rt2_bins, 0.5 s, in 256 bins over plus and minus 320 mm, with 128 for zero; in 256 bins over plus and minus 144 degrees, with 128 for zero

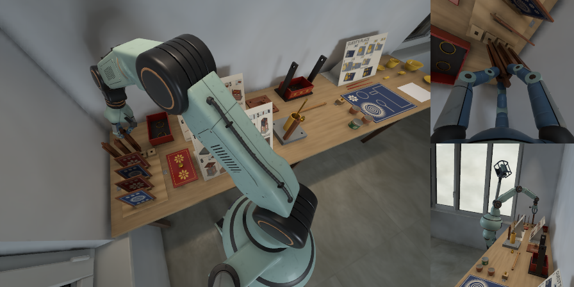R 572 305 1037, 5 30 -95, 16 94 30, 19, tips 0 -15 146, 17 9 151, -16 9 151. Base. Head -32 57. Camera 29 173 1550, 46 -29 -84, -53 -85 0

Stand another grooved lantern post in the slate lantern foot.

0 127 102 155 126 123 124 248 128 128 128 128 128 128 128 128 128 128 128 128 128 128
